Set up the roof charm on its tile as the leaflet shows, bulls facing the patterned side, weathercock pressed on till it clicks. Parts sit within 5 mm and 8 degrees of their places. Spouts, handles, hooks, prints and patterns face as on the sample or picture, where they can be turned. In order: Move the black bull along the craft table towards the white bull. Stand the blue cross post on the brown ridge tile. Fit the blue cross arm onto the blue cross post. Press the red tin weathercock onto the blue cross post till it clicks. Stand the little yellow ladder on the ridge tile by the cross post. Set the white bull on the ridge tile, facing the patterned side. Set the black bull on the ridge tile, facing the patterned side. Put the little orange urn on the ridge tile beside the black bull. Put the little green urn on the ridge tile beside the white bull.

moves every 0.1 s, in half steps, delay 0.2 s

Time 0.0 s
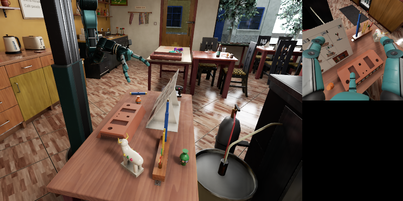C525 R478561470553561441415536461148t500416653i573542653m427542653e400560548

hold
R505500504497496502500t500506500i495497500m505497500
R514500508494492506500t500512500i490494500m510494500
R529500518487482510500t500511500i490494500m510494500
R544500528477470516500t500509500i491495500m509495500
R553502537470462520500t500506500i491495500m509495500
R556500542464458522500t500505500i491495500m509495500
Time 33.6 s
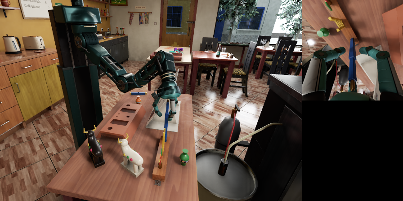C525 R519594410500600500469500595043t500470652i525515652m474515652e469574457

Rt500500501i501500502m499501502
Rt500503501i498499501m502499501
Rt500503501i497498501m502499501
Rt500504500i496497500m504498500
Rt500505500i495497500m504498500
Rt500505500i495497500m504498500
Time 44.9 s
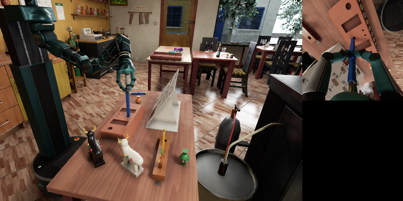C525 R469583456503600497471503596012t500486652i510506652m486508652e411563494

R500498502500500502500t499515492i487491492m516485489
Rt499515492i487491492m516485489
R500500502501500504500t499515492i487491492m516485488
R498500500503500505500t499515492i487491492m516485488
R498498500501500504500t499515492i487491492m516485489
Rt499515492i487491492m516485489
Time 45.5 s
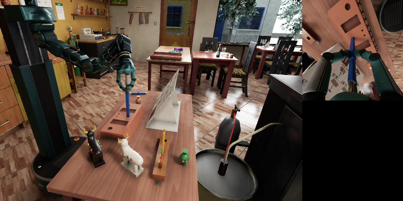C525 R468583457500600498471502596012t500486652i510506652m486508651e412562494

Rt499515492i487491492m516485489
Rt499515492i487491492m516485488
Rt499515492i487491492m516484488
R500500500t499515492i487491492m516484488
Rt499516492i487491492m516484488
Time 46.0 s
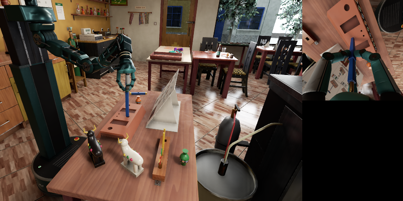C525 R468583457499600498471501596012t500486652i510506652m486508651e412561494

R500502500i487491492m515484488
R500504500t499515491i487491492m516484488
R500506500t499515492i487491492m516484488
R500506500t499515492i487491492m516484488
R500506500t499515492i487491492m516484488
R500508502t499515492i487491492m516484488
R500512500t499514492i487491492m516484488
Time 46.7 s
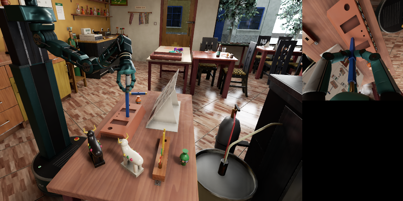C525 R468584457499600498471502596012t500486652i510506652m486508651e412562494

R500516500t499514492i487491492m515484488
R500500500t499514493i488491493m515485489
Rt499514493i488491493m515485489
Rt499515492i488491492m515484489
Rt499516492i488491492m515484489
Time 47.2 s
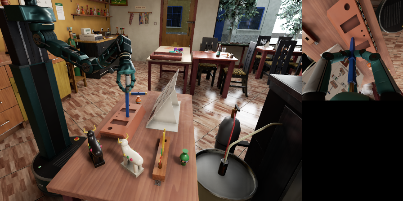C525 R468584457499600498471502596012t500486651i510506652m486508651e412562494

Rt499516492i488491492m515484489
Rt499516492i488491493m515484489
R500496500t499515492i488491492m515484488
R500492498t499515492i488491492m516484488
R500488500t499515492i488491492m515484489
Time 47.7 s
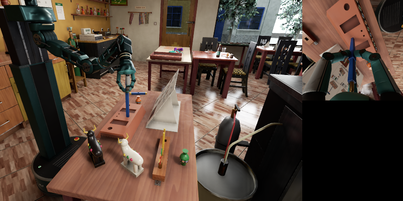C525 R468584457499600498471501596012t500486652i511506652m486508651e412562494

Rt499515492i488491493m515484489
Rt499515492i488491493m515484489
Rt499515491i488491492m515484488
Rt499515492i488491492m515484489
R498500500t499515492i488491492m515484489
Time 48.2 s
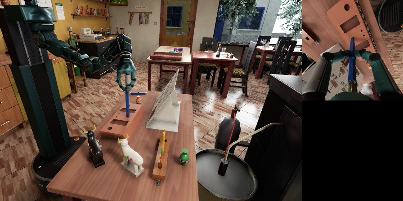C525 R468582457499600498471501596012t500486652i511506652m486508651e412561494

R498502500t499515492i488491492m515484488
R498504500t499515492i488491492m515484488
R498506500t499515492i488491492m515484488
R498506500t499515492i488491492m515484488
R500506500t499515492i488491492m515484488
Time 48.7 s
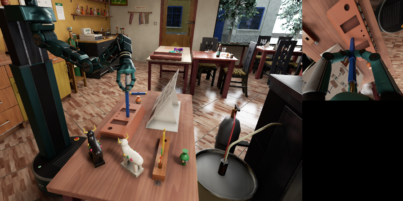C525 R468583457499600498471501596012t500486651i511506652m486508651e412561494

R500506500t499515492i488491492m515484489
R500506502t499515492i488491492m515484489
R500508502t499515492i488491492m515484489
R500508500t499515492i488491492m515484488
R500508498t499515492i488491492m515484488
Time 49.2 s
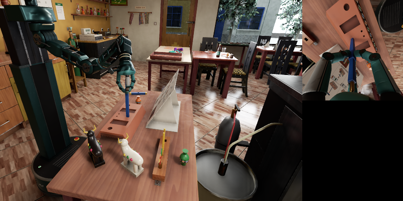C525 R468585457499600498471501596012t500486651i510506652m486508651e411563494

R500508498t499515492i488491492m515484489
R500510500502500500500t499515492i488491492m515484489
R500510500t499515492i488491492m515484489
R500510500t499515492i488491492m515484488
R500510500t499515492i488491492m515484488
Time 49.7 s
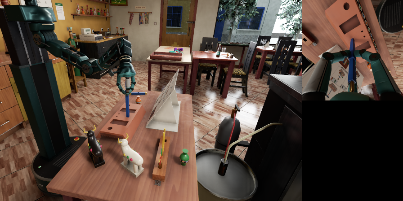C525 R468588457499600499471501596012t500486651i510506652m486508651e411564494

R500508500500502502500t499515492i488491492m515484489
R500506500t499515492i488491492m515484489
R502504500500500500500t499515492i488491492m515484489
R500504500t499515492i488491492m515484488
Rt499515492i488491492m515484488
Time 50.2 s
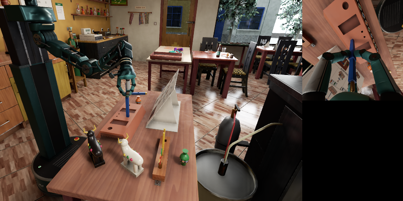C525 R468590456498600499472500596012t500486651i510506652m486508651e410564494

Rt499515493i488491493m515484489
Rt499514493i488491493m515484489
Rt499508496i493495496m509491495
Rt500501500i499499500m501499500
Rt500499500i501500500m499500500
Rt500499500i501501500m499501500
Rt500498499i502501499m499501499
Rt500498499i502501499m498501499
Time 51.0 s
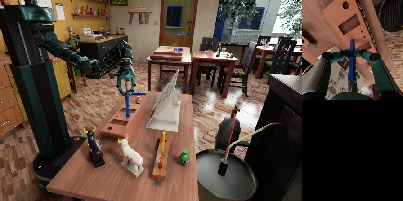C525 R468590456498600499472500596016t500484652i512507652m484509652e410565494

Rt500491500i509505500m492504500
Rt500486501i514508501m487507501
Rt500487501i514508501
Rm494503501
hold
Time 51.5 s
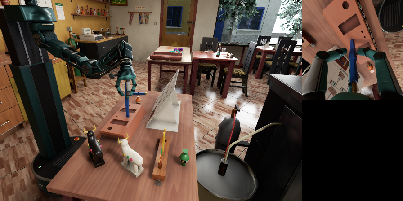C525 R468591456498600499472500596043t500470652i524514652m473515652e410565494

hold
hold
hold
R500494500
R500484500
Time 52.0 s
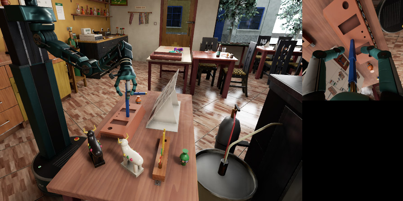C525 R468591456498600499472500596049t500467653i528516653m471516653e410565494

R500468500
R500446500
R500426500498500489500
R498416500495500473500
R499420514494492468500
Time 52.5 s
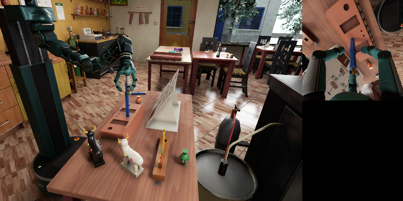C525 R469580456501600498472502596049t500467653i528516653m471516653e412560493

R508434546492476478500
R521462575491462494500
R530496593492460511500
R535524598494464519500
R533538598498468522500
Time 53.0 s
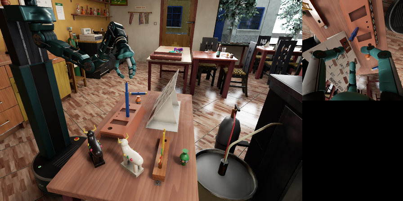C525 R471566467517598494455513588049t500467653i528516653m471516653e413562497

R527546595500472522500
R522550591502476521500
R518554593503478519500
R514558592505480517500
R510560591505484517500
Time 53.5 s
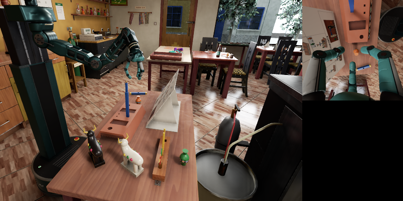C525 R479579496496600495430501571049t500467653i528516653m471516653e416561515

R506560589505486515500
R502560590508486514500
R498562589508488512500
R496564589508492510500
R496562589507494507500
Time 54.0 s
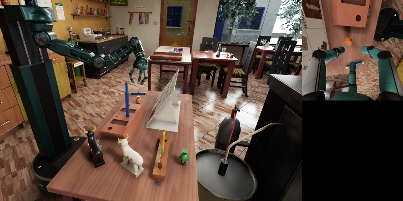C525 R479595520482598499422487561049t500467653i528516653m471516653e416563527

R494560588508494503500
R494560590506494499500
R494560590505494493500
R496560591504492489500
R496558587501488484500
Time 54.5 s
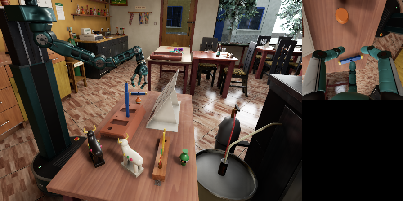C525 R478612544481598504419482555049t500467653i528516653m471516653e412567538

R493556580498484477500
R492548566496482475500
R492534543497484481500
R496518524498490489500
hold
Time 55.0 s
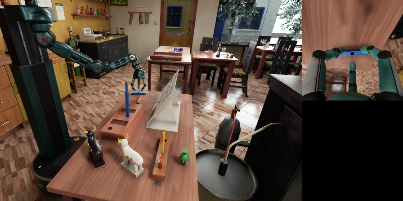C525 R477624562496600501410496544049t500467653i528516653m471516653e404577546

R500502502500500498500
hold
hold
R500508498
R500520498
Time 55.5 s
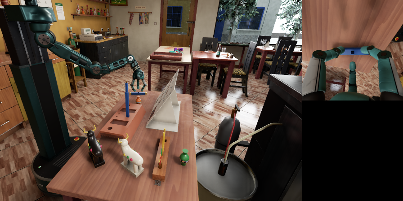C525 R476626564500600500409500542049t500467653i528516653m471516653e401581547

R498534498500498500500
R500540500
R500534500
R500520500
R500510500
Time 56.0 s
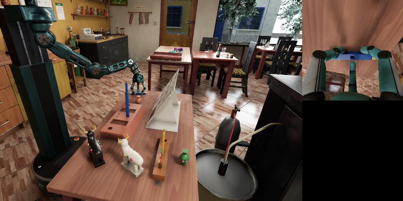C525 R476634564500600500409500541049t500467653i528516653m471516653e400582547

hold
hold
Rt500503500i498499500m502499500
Rt500505500i496498500m504497500
Rt500505500
Rt500505500i496498500m504497500
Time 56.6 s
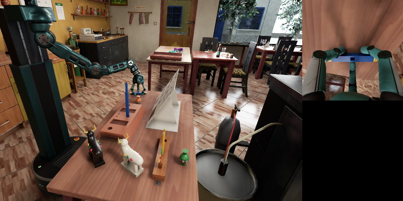C525 R477635564500600500409500541046t500470653i528516652m473516652e400582547

Rt500505500i496498500m504497500
Rt500505500i496498500m504498500
Rt500505500i496498500m504497500
Rt500505500i496498500m504497500
Rt500505500i496498500m505497500
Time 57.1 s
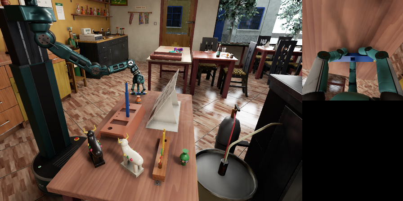C525 R477635564500600500409500541034t500477653i523513652m477513653e400582547

Rt500506500i496498500m500500499
Rt500504499i496498500m500500499
Rt500501499i496497500
R496506499i496497500
Ri496497500m501500500
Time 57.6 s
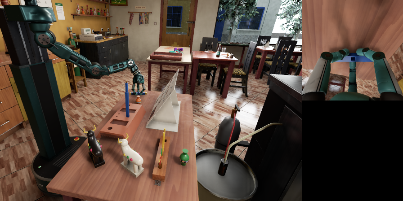C525 R477635564501600500409500541027t500481653i517510653m477513653e400582547

Rt500503499i497498499m504498499
Rt500508497i493496496m509495496
Rt500511495i488493492m514492493
Ri488493493m515491494
hold
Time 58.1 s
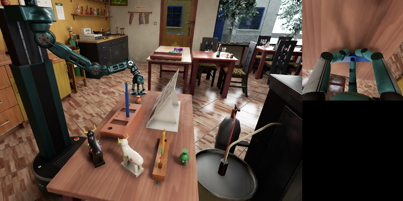C525 R476635564500600500409500541022t500484651i514508652m478513652e399582547

Rt500507497
Ri490495495
Ri490495495
Ri490495495
R500502500
R500490500i490496495m515492493
R500476498500502500500i490496495
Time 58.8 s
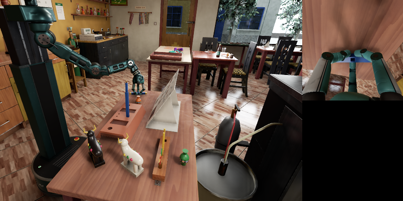C525 R476635564500600501409500541019t500486651i512507651m478513652e399582547

R506452489504514501500i491496495
R513436476509530504500i490497495
R519432465513544505500i490497496m516492493
R520442459518554503500i490497496m516492493
R521454461518560503500i490497496m516492493
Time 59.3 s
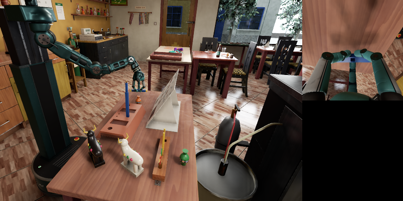C525 R478624561499600505416496554019t500486651i512507650m478513652e404577545

R518464467518562503500i490498496m516492493
R518474471518564503500i490498495m516492493
R517482473516562501500i490498495m516492493
R519486475514562501500i490498495m516492493
R521492475514562501500i490499496m516492493
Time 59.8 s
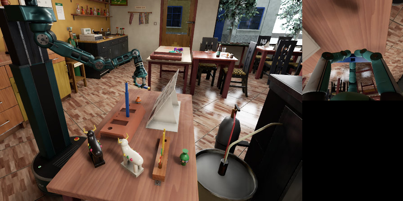C525 R483615553503598520453484587019t500486651i512507651m478513652e410569540

R521496475514562499500i490499496m516492493
R519498473513564498500t499505498i490499496m516492493
R520498471511564498500i490499496m516492493
R520496467511564496500i490499495m516492492
R519496465511562496500i490499495m517492492
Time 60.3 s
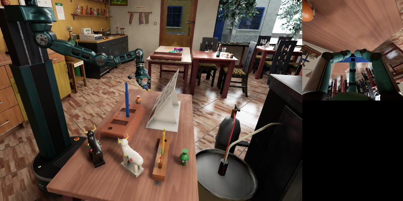C525 R489613545520594527513470595019t500486651i512507651m478513652e416560535

R517494461511562496500i490499495m517492492
R516490458511564498500i490500496m517492492
R517488454511564498500i490500496m517492492
R515484452511564496500i490500496m517492492
R511482449511564496500i490500496m517492492
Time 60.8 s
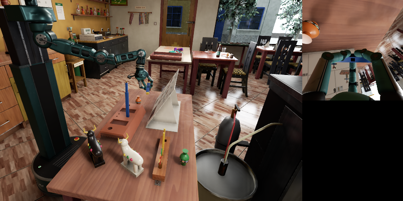C525 R494612536535591521557462573019t500486651i512507651m478513652e418555530

R510478447511564498500i490500496m517492492
R510476445511562498500i490500496m517492492
R507472442509562498500i490500496m517492492
R505468442511564498500t499505498i490501497m517492492
R503464440511564498500t499505498i490501497m517492492
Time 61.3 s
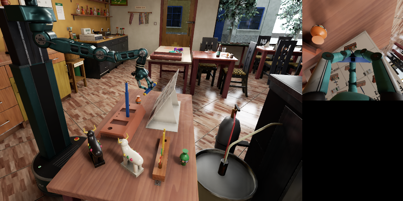C525 R498606522546589505586455525019t500486651i512507651m478513652e421549523

R501464439511564498500t499505498i490501497m517492492
R499460439511564498500t499505498i490501496m517492492
R495456438513564498500t499505498i490501496m517492492
R493452440513562498500t499505498i490501496m517492492
R490452441513562498500t499505497i490501496m517492492
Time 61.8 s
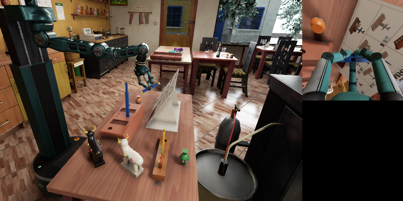C525 R499597506545588486583453468020t500486651i512507651m478513652e422542514

R490448441513562498500t499505497i490501496m517492492
R487446441514564499500t499505498i490501497m517492492
R484442444514564499500t499505498i490501496m517492492
R482442446514562499500t499505498i490501496m517492492
R479442447516562499500t499505498i490501496m517492492
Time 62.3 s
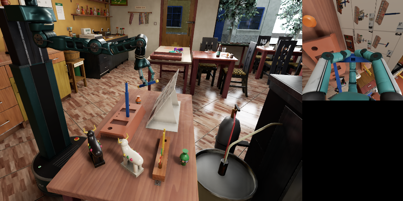C525 R495583488532591473544461419020t500486651i512507651m478513652e421534502

R475444449518562499500t499505498i490501497m518492492
R471444450518562501500t499505498i490501497m518492492
R469448449520562502500t499505497i490501496m518492491
R464454451522560504500t499505498i490500496m518492492
R460462450523560506500t499505498i490500496m518492492
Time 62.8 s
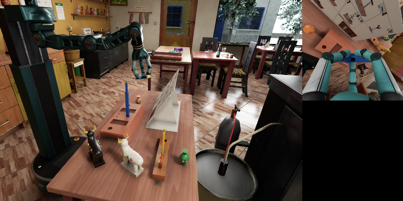C525 R488568474516595474492475403020t500486651i512507651m478513652e418528492

R454474449523560508500t499504498i490501496m518492492
R451488448525558509500t499505498i490501496m518492492
R448508450526550513500t499505497i491501496m518492491
R450522452524542515500t499505498i491500497m518492492
R469528472515526509500t499504498i491500497m518492492
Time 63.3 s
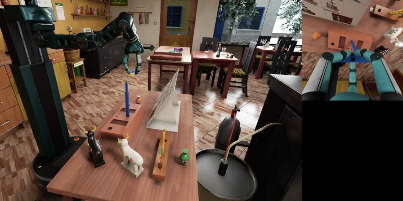C525 R476561461500600492443494418020t500486651i512507651m478513652e412528479

R488528490t499504498i490500496m518492491
R498516500500502502500t499505498i490500496m518492492
Rt499505498i490500496m518492492
Rt499505498i491500496m518492492
Rt499505498i490500496m518492492
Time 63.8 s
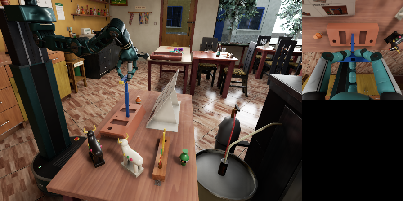C525 R471567456494600502431497428020t500486651i512507651m478513652e410532476

Rt499504498i491500496m518492492
Rt499505498i491500497m518492492
Rt499505498i491500497m518493492
R500500502500500498500t499505498i491500497m518493492
R500500500499500496500t499505498i490500496m518493492
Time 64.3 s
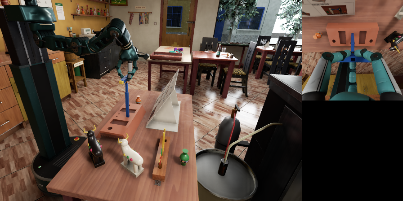C525 R471567456494600501431497428020t500486651i512507651m478513652e410532476

R498502500499500496500t499504498i490500496m518493492
R498504500499500496500t499504498i490500496m518493492
Rt499505498i490500496m518493492
R500504502500500498500t499505498i490500496m518493492
R500504502t499505498i490500496m518493492
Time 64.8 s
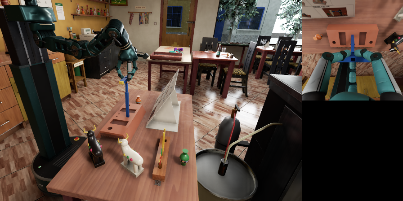C525 R471567456497600500431498428020t500486651i512507651m478513652e409537475

R500506500t499505498i490500496m518493492
R500508500t499505498i490500496m518493492
R500510500t499505498i490500496m518493492
R500510500t499505497i490500496m518493491
R500510500t499505497i490500496m518493491
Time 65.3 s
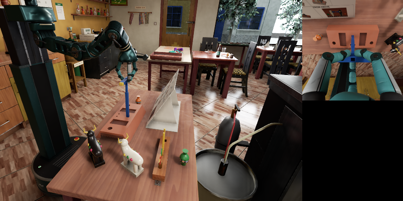C525 R471569456498600501431499428020t500486651i512507651m478513652e409538475

R498510500t499504498i490500496m518493492
R500508500t499504498i490500496m518493492
R500508500t499504498i490500496m518493492
R500506502t499505498i490500496m518493492
Rt499505498i490500496m518493492
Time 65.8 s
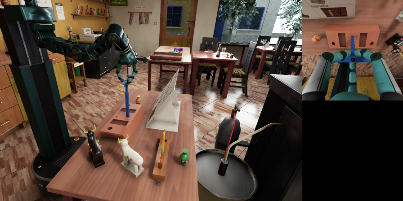C525 R471572456498600501431499428020t500486651i512507651m478513652e409540476

R500500500t499505498i490500496m518493492
Rt499505498i490500496m518493492
Rt499505498i490500496m518493492
R500502500t499505498i490500496m518493492
R500508500t499505498i490500496m518493492
R500516500t499505498i490500496m518493492
R500524500t499505498i490500496m518493492
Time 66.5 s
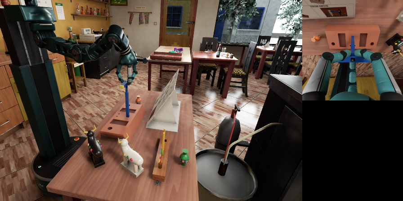C525 R471573456498600501431499428020t500486651i512507651m478513652e409542476

R498528500t499505498i490500496m518493492
R498530500500502498500t499505498i490500496m518493492
R500528500t499505497i490500496m518493492
R500526500t499505497i490500496m518493492
R500520500t499504498i490500496m518493492
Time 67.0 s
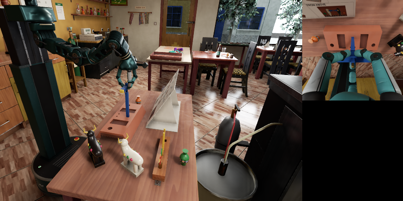C525 R471579456498600501430499428020t500486651i512507651m478513652e408546476

R500514500t499504498i490500496m518493492
Rt499504498i490500496m518493492
R500502502t499505498i490500496m518493492
Rt499505498i490500496m518493492
Rt499505498i490500496m518493492
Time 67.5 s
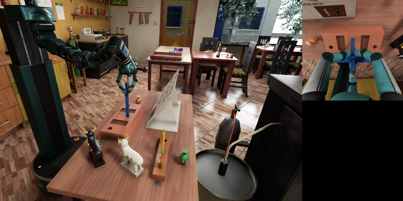C525 R471584456499600501430500428020t500486651i512507651m478513652e407550476

Rt499505498i490500496m518493492
Rt499502499i495500498m509496497
Rt500499500i499500500m501500500
Ri501500500m499500500
Rt500498500i502501500m499500500
Rt500498500i502501500m499501500
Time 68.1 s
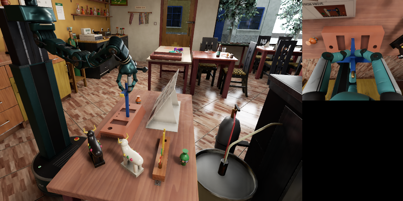C525 R471584456499600501430500428022t500485651i513507651m476514652e407550476

Rt500497500i503502500m499501499
Rt500488501i511506501m493504500
Rt500485501i513508501m490506500
Rm493504501
Rm498501500
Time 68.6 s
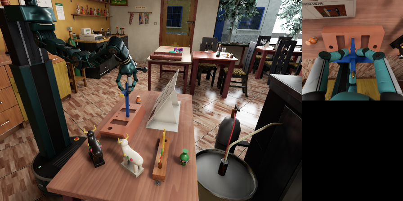C525 R471584456499600501430500428042t500473652i522513652m470517652e407550476

Ri503502500m502499500
Rt500499500m503498500
Rm504498500
hold
R498494500
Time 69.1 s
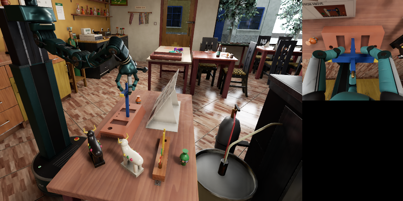C525 R471584456499600501430500428051t500467652i528516652m470517653e407550476

R498484500
R500464500499500496500
R500442500498500487500
R503428507498500475500
R509424518501500462500
